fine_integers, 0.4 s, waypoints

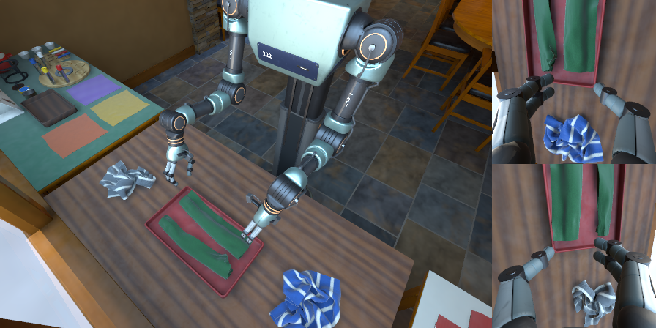R 514 -183 936, 28 21 -94, 96 -1 28, 60, tips 0 -39 146, 12 38 147, -12 38 147. L 518 176 937, 28 -21 -94, -96 1 -28, 60, tips 0 39 145, 12 -38 147, -12 -38 147. Base. Camera 799 360 1724, -49 -38 -78, -61 79 0
51397,-18325,93563,21300,21664,5396,5975,0,-3900,14561,1152,3771,14667,-1151,3799,14677,51790,17598,93699,-21074,21900,-5348,6014,0,3918,14546,1151,-3796,14668,-1152,-3815,14676,0,0,0

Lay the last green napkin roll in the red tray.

52013,-18331,93260,21351,21703,5328,6009,0,-3852,14562,1152,3794,14666,-1152,3788,14675,52404,17615,93378,-21128,21940,-5273,5997,0,3867,14547,1151,-3782,14666,-1151,-3801,14674,153,2,-1
